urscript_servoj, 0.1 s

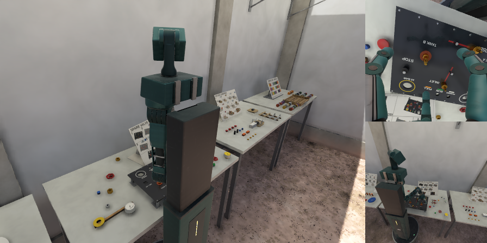R joints 60 -5 137 -27 -100 -149, 174 -264 147, 0 0 -100, 24 97 0, 136, tips 0 -79 154, 65 38 154, -65 38 154. Torso joints 756. Base. Camera -537 513 899, 62 -66 -42, -72 -70 4
servoj([1.0539, -0.0809, 2.3866, -0.4668, -1.7409, -2.5936])
rq_move(20)
set_thumb([0.000, -0.079, 0.154])
set_index([0.065, 0.038, 0.154])
set_middle([-0.065, 0.038, 0.154])
set_torso([0.756])
set_base([0.000, 0.000, 0.0000])

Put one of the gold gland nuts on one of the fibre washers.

rq_move(0)
set_thumb([0.000, -0.084, 0.152])
set_index([0.073, 0.042, 0.152])
set_middle([-0.073, 0.042, 0.152])
set_base([0.000, 0.000, -0.0005])
